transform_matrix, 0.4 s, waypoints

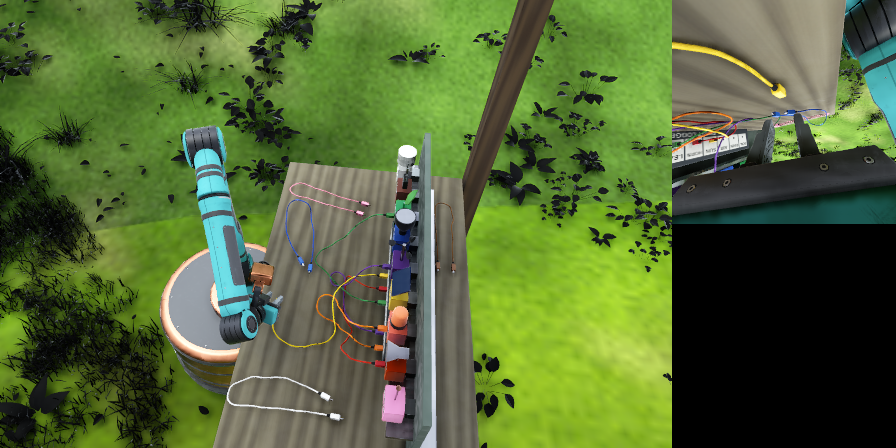R 310 -210 881, 14 81 -57, -98 18 0, 28. Base. Camera 662 -924 2198, -14 62 -77, 97 23 2
matrix: -0.102 -0.984 0.144 0.310 -0.558 0.177 0.811 -0.210 -0.824 0.003 -0.567 0.881; gripper: 0.028
base: 0.000 0.000 0.000

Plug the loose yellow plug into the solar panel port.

matrix: -0.116 -0.979 0.167 0.309 -0.562 0.204 0.801 -0.211 -0.819 -0.001 -0.574 0.836
